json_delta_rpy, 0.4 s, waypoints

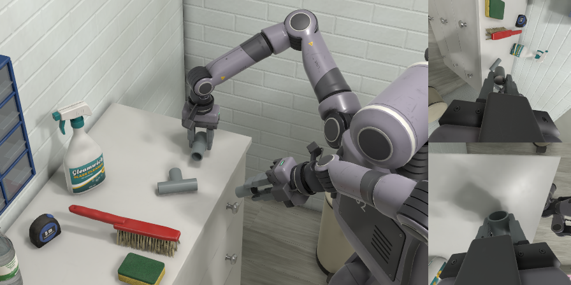R 303 -556 41, 1 0 -100, -84 55 -1, 39. L 337 -167 227, 49 -64 -59, 36 -47 81, 26. Camera 869 820 1325, -31 -69 -65, -92 40 0

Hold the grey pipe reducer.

{"right": {"position": {"x": 15.4, "y": 34.1, "z": 48.9}, "rotation": {"roll": 6.7, "pitch": -1.8, "yaw": 9.7}, "grip": 0.31}, "left": {"position": {"x": 0.0, "y": 0.0, "z": -0.1}, "grip": 0.01}}
